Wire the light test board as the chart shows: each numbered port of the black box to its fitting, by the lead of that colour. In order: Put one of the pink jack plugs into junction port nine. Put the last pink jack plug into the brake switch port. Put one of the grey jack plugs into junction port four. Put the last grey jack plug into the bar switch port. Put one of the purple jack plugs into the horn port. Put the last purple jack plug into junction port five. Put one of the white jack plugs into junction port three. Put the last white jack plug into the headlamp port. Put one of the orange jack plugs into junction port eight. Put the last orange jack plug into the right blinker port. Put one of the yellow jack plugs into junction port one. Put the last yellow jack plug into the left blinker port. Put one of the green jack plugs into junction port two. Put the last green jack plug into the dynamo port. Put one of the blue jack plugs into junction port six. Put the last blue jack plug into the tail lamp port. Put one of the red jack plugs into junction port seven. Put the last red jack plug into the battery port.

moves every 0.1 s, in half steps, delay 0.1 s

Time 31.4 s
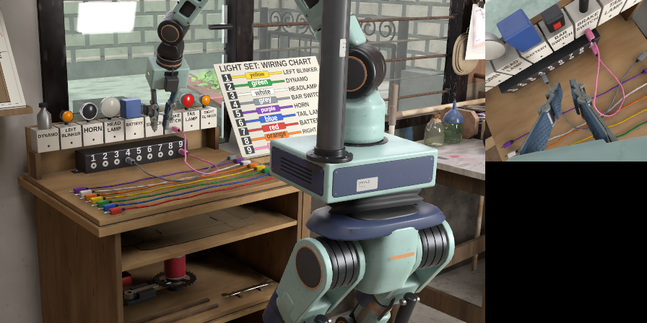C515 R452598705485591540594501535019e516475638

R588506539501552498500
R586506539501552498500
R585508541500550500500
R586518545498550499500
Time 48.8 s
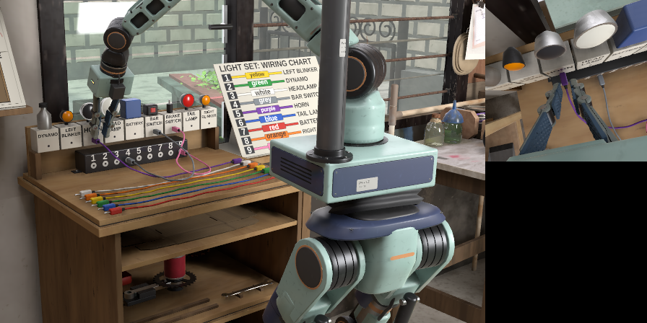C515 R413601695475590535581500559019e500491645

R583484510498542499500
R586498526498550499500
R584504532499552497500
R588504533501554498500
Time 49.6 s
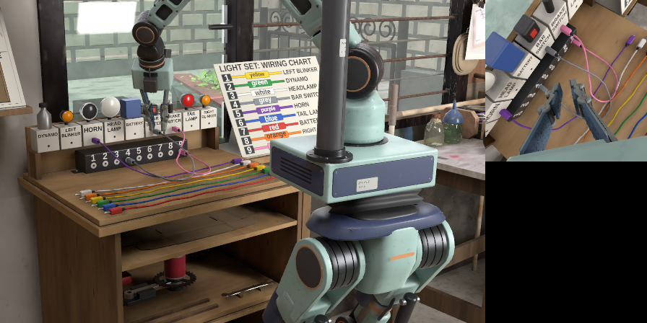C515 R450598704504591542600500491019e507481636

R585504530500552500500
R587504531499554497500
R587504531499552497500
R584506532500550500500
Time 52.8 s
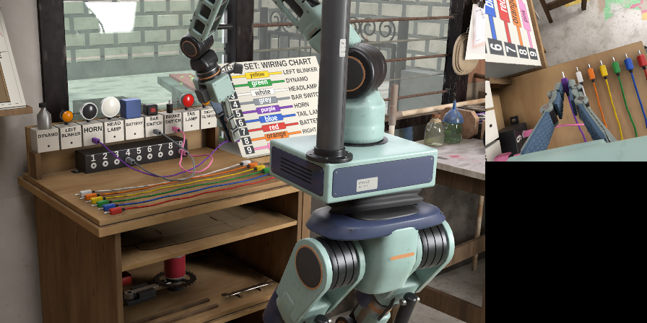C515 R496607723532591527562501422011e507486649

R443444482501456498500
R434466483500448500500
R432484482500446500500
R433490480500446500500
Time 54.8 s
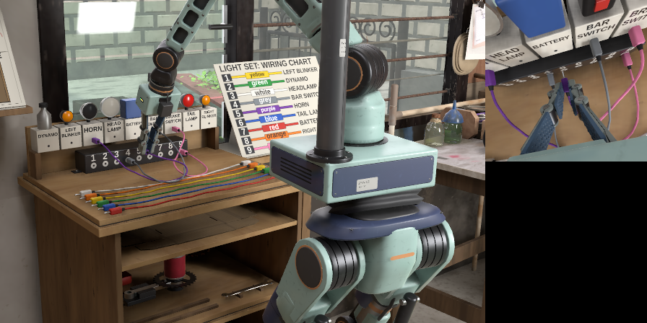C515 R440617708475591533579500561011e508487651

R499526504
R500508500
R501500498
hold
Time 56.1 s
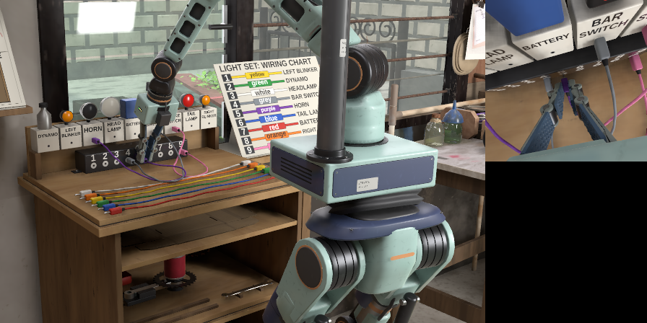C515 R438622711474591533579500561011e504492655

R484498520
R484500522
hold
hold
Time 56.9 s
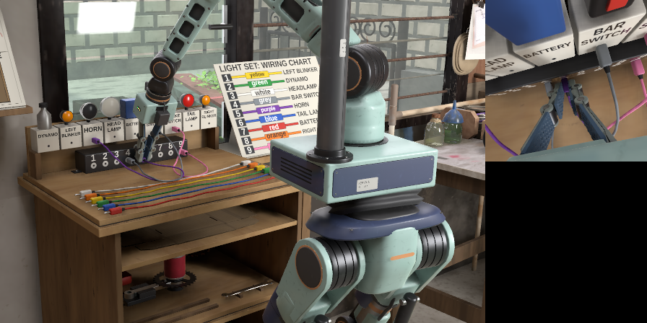C515 R437622713474591533579500561011e504493656

R503498499
hold
hold
R503498499500500500510
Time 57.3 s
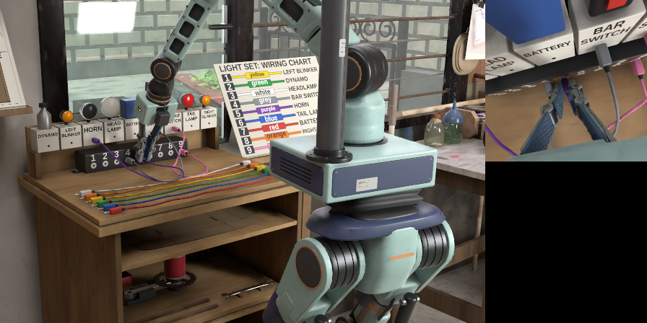C515 R437622713474590534579500562011e504493655

R501498498500500500507
hold
R500500500
R504488495
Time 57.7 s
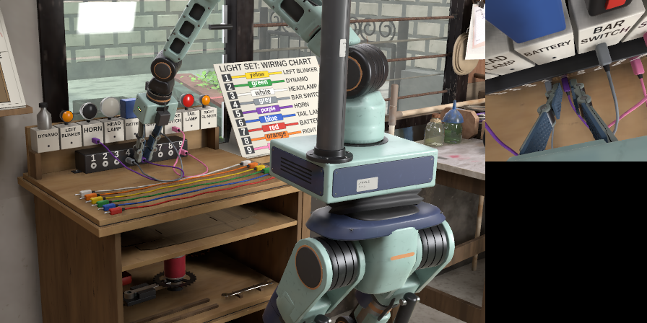C515 R437622712474590534579500562019e504493655

R511466487
R516444480e537458485
R519430475
R521424471501498498500
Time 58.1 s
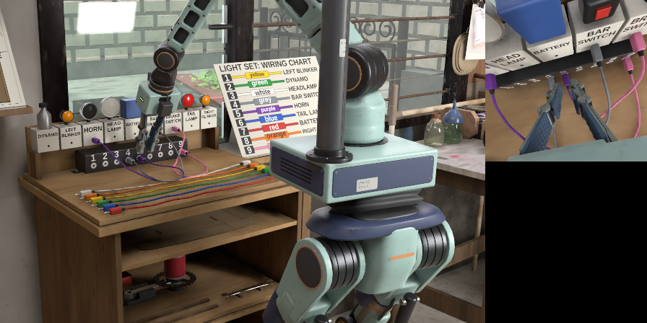C515 R440613709473590534579500562019e508487653

R518424462501492498500
R508438454500478500500
R491464446498462499500
R480488442499450497500
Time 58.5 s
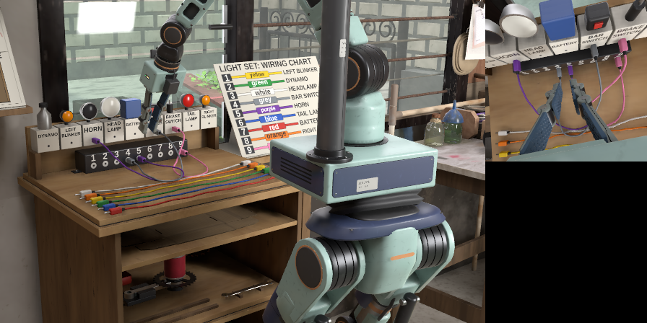C515 R442599700469590531571500570019e520476647

R476500441499446497500
R474502442500446500500
R473506444500446500500
R473508444498446499500
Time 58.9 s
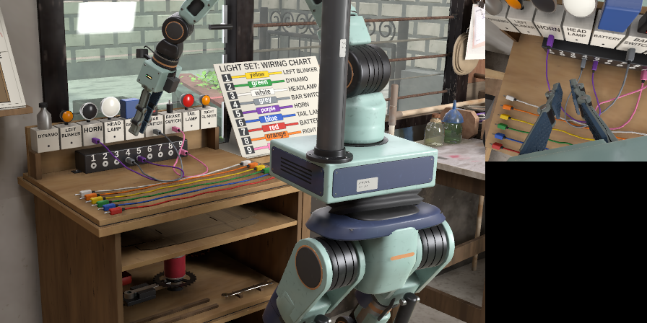C515 R437598688461590517539499592019e526476653

R475506445498446499500
R475504445499446502500
R473504444499448502500
R475504445498448499500e506542561
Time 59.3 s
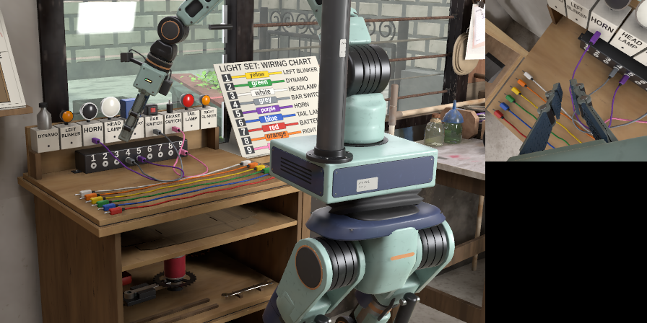C515 R431599675457591500499499600019e530480664

R475504445498446499500
R473510444500446500500
R470520441500448500500
R466536441500454500500
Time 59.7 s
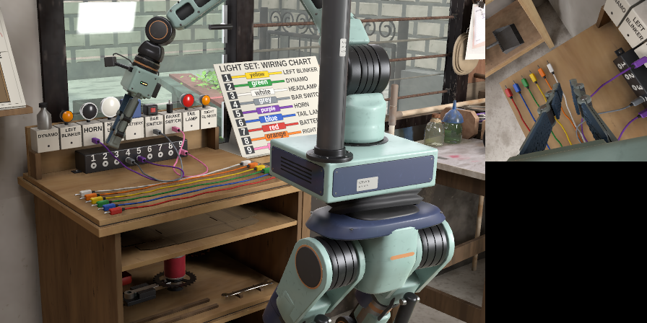C515 R425602661462591482455500589019e527493678

R464554447499462502500
R466560458499476502500
R475554474
R486536486500498500500
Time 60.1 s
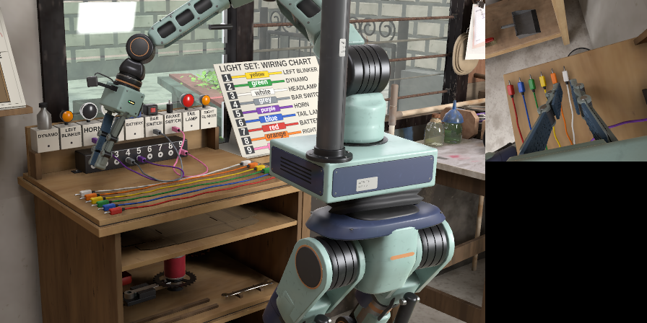C515 R418612652467591474439500579019e519503681

R495514496
hold
hold
hold
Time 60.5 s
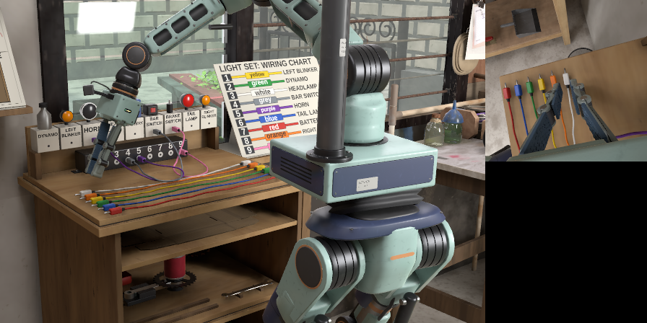C515 R417615651467591474439500579019e515506680

R496514499500508500500
R491528495500514500500
R488536492500510500500
R486534491500506500500
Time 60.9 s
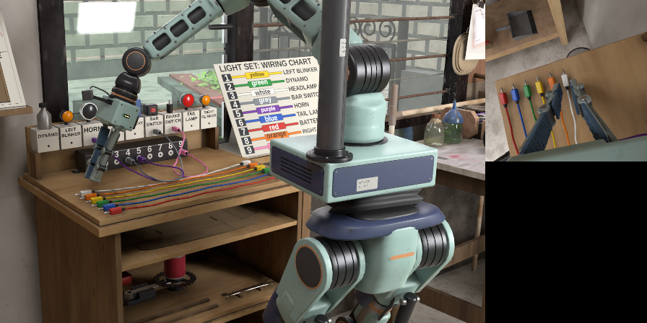C515 R416619651465591476443500582019e514506679

R487530493
R490524492499500502481
R495514496
R500506500
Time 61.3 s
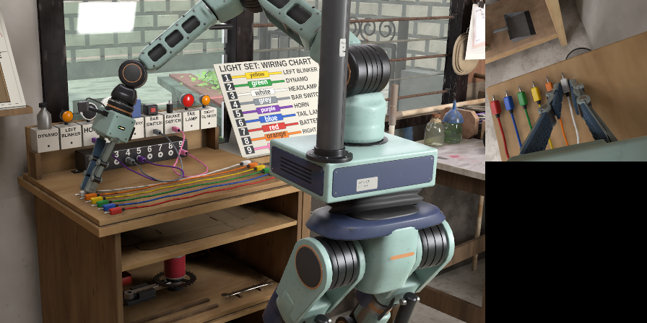C515 R414625649465590476445500583013e509510678

hold
hold
hold
R500496500
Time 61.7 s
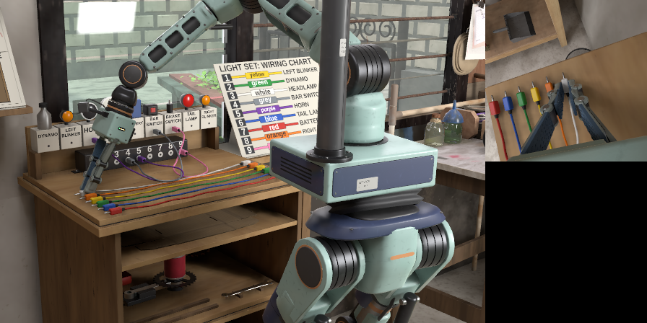C515 R414626649464590476445500583011e509510678

R502474501
R504446501
R506420502
R506408506501504498500
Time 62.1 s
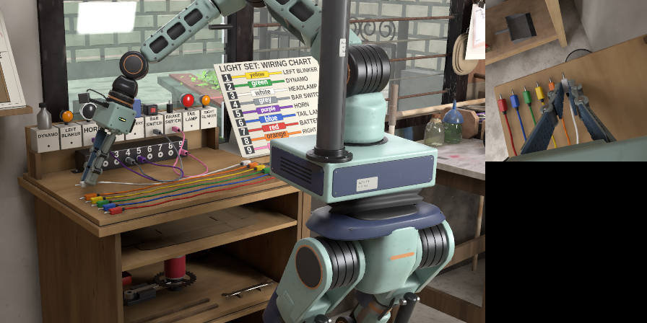C515 R414618649464590477445500583011e511506678

R510404519501516498500e541444485
R514410533500528500500e546440478
R515428548498540499500
R514448556498550499500
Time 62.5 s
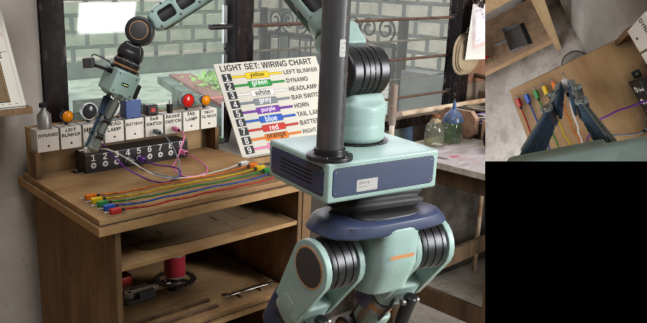C515 R417598655461590483459499591011e520494674

R515466558500554500500
R515474558500556500500
R514480558500556500500
R513482560500556500500
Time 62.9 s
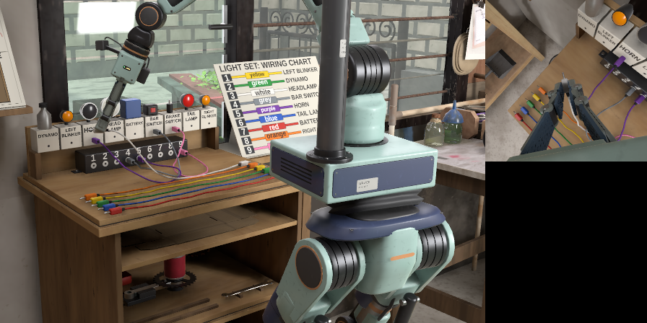C515 R420591668458591499499501600011e525483664

R515482558500554500500
R517482559501554498500
R515484558501556498500
R515492558502556501500
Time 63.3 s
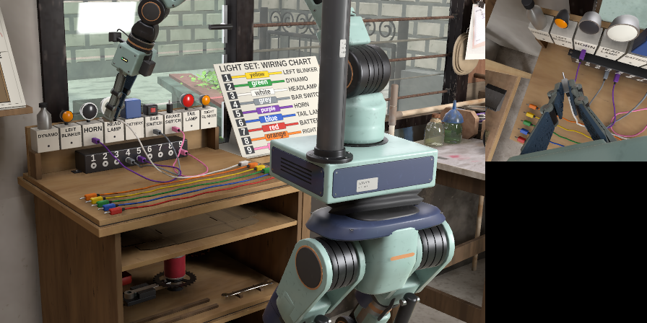C515 R424587682462591518544501590011e523476652

R515506560502554501500
R515524558500554500500
R511552548501544498500
R505574534500530500500
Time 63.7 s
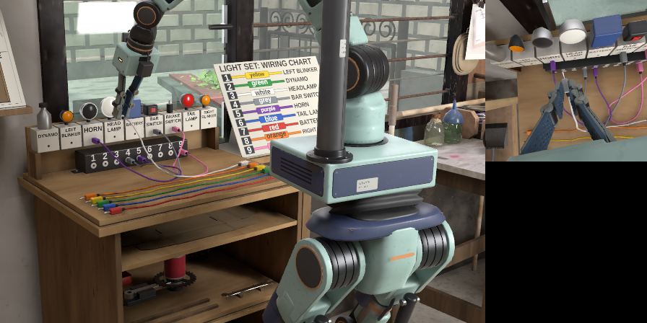C515 R427590694471591530572501569011e519477648

R502588520502516501500
R499590508502506501500
R497588501
R497586501
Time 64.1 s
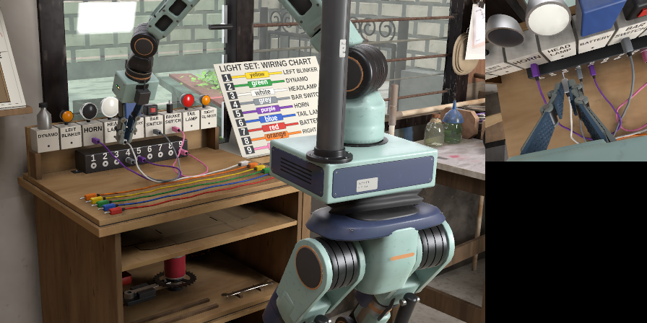C515 R427608697474591534579500561011e508485648

R497572503
R497550503
R497526501
hold
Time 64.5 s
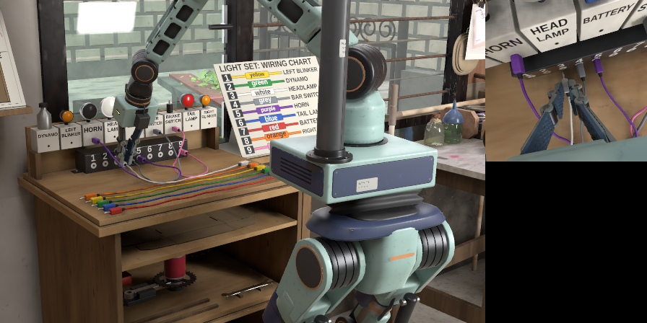C515 R426622698474591534579500561011e499494648

hold
hold
R499500504
R497498509
R494498511
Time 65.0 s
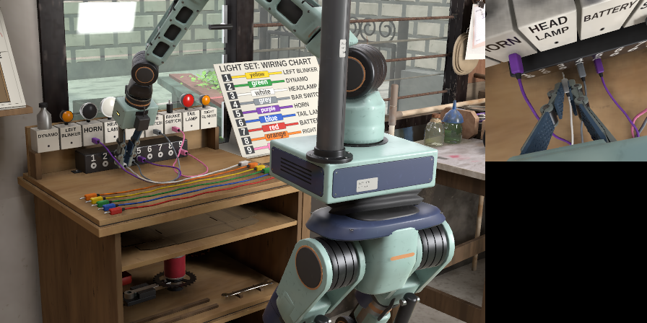C515 R426622698474591534579500561011e499494649

R493500513
R490500516
R488500515
R485500518
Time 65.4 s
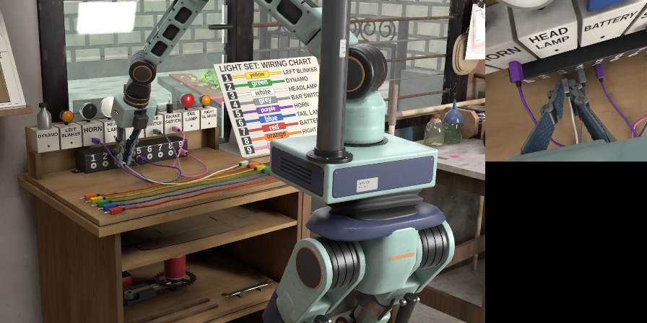C515 R425622700475591533579500561011e499495651

R485500518
R484500520501500503500
R484500520
hold
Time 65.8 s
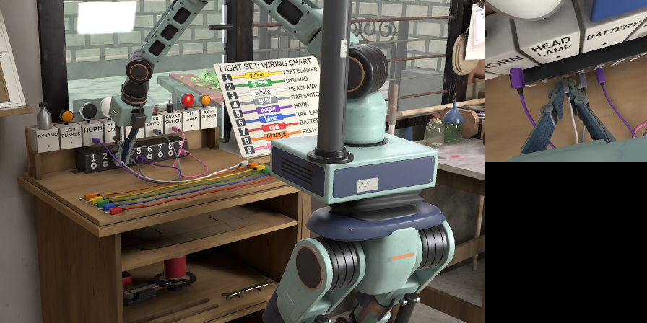C515 R423622703475591533579500561011e499497653

hold
R494500506
R497500501
R501500498e503494499
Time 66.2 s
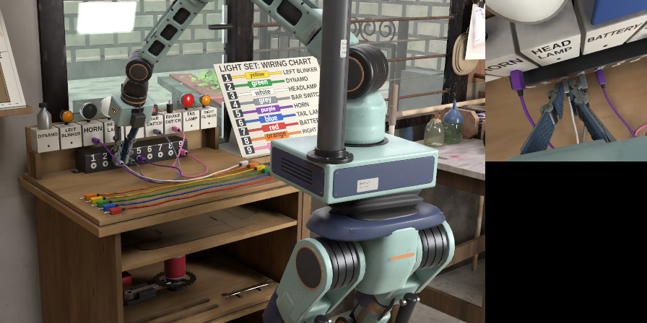C515 R423622703475591533579500561011e499497653

R501500496
hold
hold
R501498496500500500510
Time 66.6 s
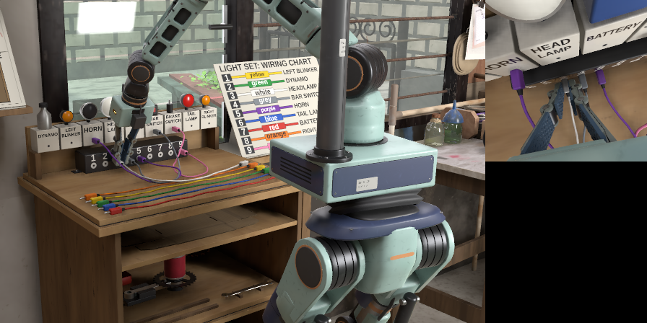C515 R423622703474590534579500561011e499496653

R501498496500500500507
hold
hold
R503490497
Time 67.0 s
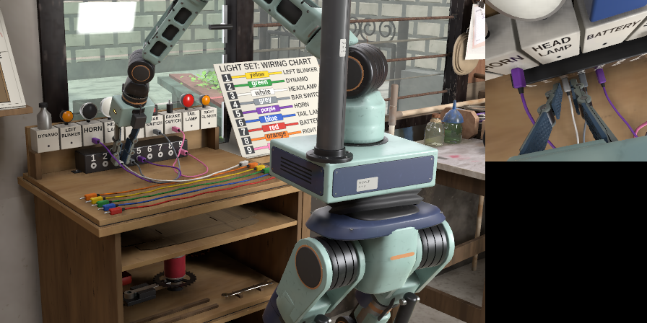C515 R424622702474590534579500561019e499496653

R511466487
R518442479
R520428473
R526424473500504500500
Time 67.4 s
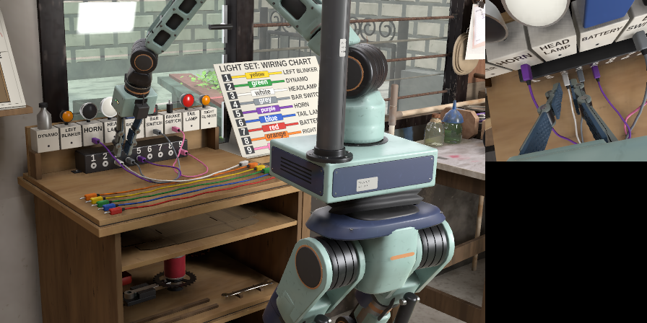C515 R426613699474590534579500561019e503491650

R534424476498508499500
R547440487498520499500
R566466504499540497500
R575490516499552497500
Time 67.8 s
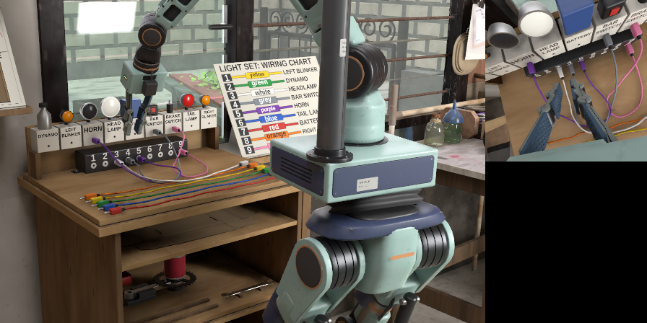C515 R437598695479590537588501547019e514478642

R575500522500554500500
R576504525500554500500
R575504522499554497500
R575504522499554497500
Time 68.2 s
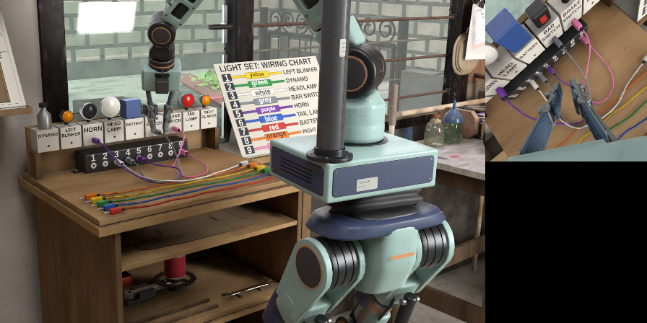C515 R452598700493591542599501514019e514476638

R577504523501554498500
R577504523500554500500
R573504521500554500500
R575504522499554497500
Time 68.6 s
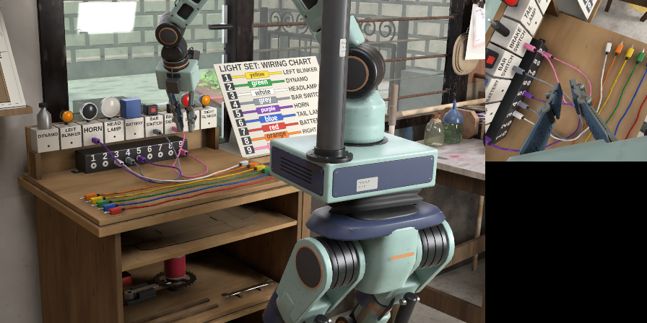C515 R470599705513591540595501468019e514476637

R575504522499554497500
R576508525500554500500
R580516526500554500500
R577534527498546499500e494518536
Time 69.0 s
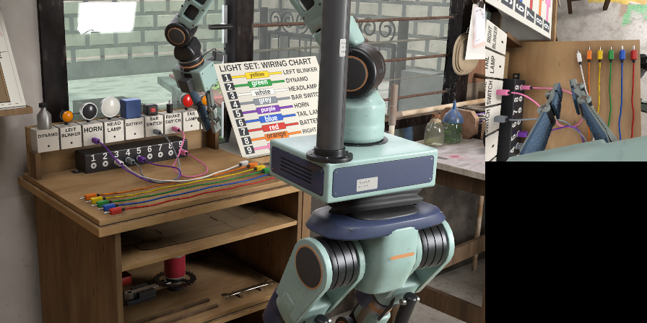C515 R485600709526591533577501437019e514477639

R566554530498534499500e485526541
R548560525501520498500e479530535
R530554517501508498500
R516536510
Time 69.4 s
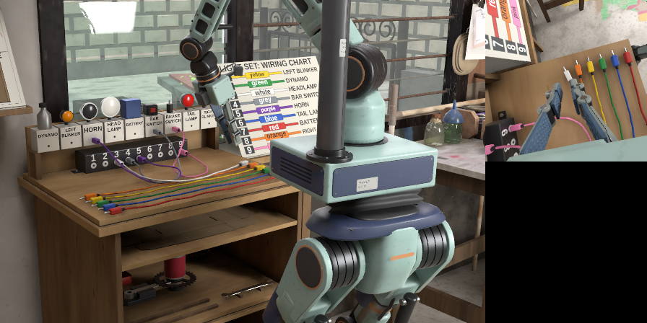C515 R498611715534591526561500421019e511483647

R507514505
hold
R500500500
hold
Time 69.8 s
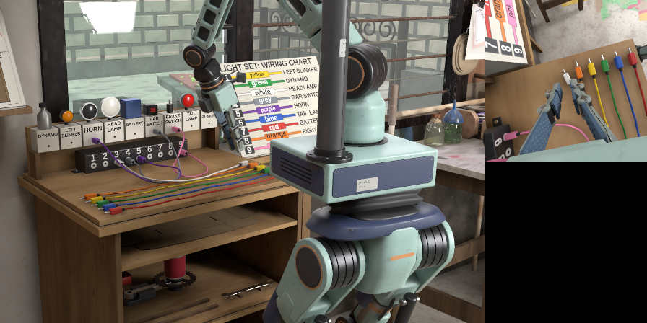C515 R499614716534591526561500421019e509485650

R503506499500494500500
R505512498502482501500
R509522499502474501500
R512534502500474500500
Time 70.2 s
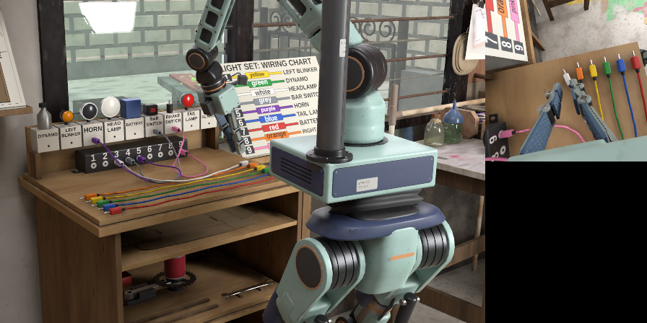C515 R500616716531591529568500427019e509485649

R513538507500480500500
R512538508
R508526507499498502481
hold
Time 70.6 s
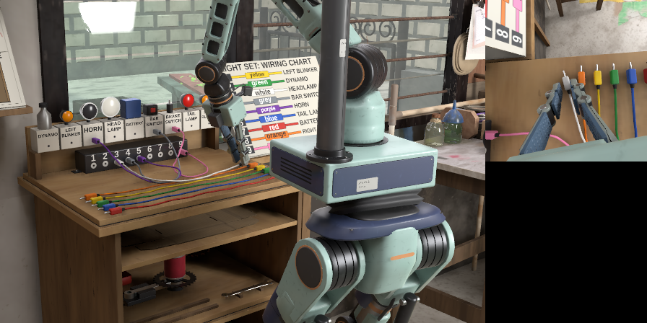C515 R503625717527591532576500435016e506488651

hold
R500500500
hold
hold
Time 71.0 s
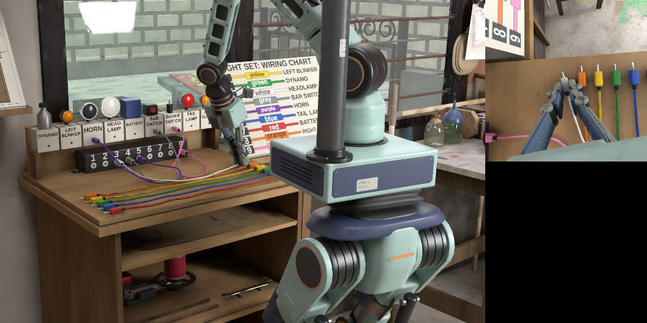C515 R503625717527591532576500435011e507488651

R500486500
R499462497
R496438494500498500500
R490418492501496498500
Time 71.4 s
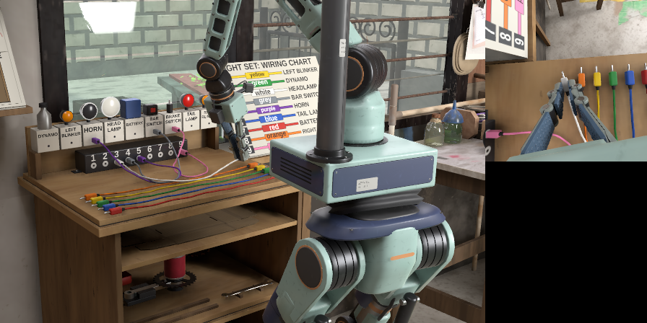C515 R503619717527591532576501435011e509485650

R474414489501488498500
R452422481500476500500
R430440475500464500500
R416466473501454498500
